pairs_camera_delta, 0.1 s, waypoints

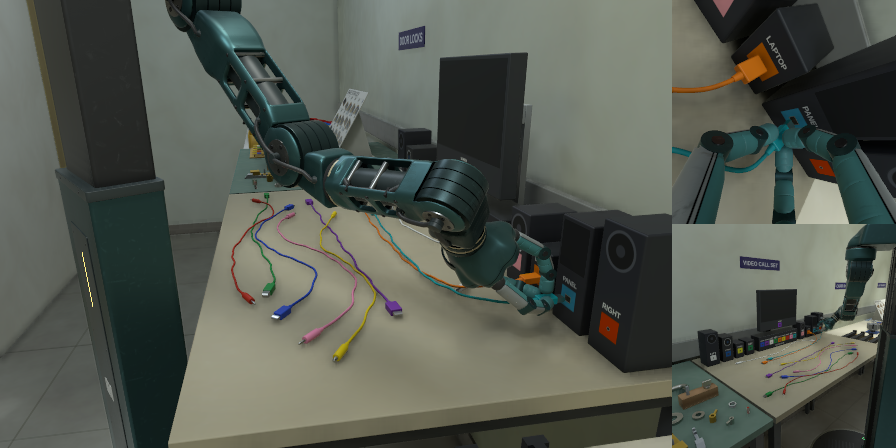R 284 94 680, 81 50 31, 44 -15 -89, 9, tips 0 -16 152, 6 4 149, -14 8 152. Base. Camera 1210, -3 -95 -30

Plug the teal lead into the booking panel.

position x=+11 y=+0 z=+1 rotation rx=+0.0 ry=+0.1 rz=+0.0 grip=-9 thumb thumb_x=+0 thumb_y=+5 thumb_z=-2 index index_x=+0 index_y=+0 index_z=+0 middle middle_x=+6 middle_y=-5 middle_z=-3 | base forward=+0 left=+0 turn_left=+0.0
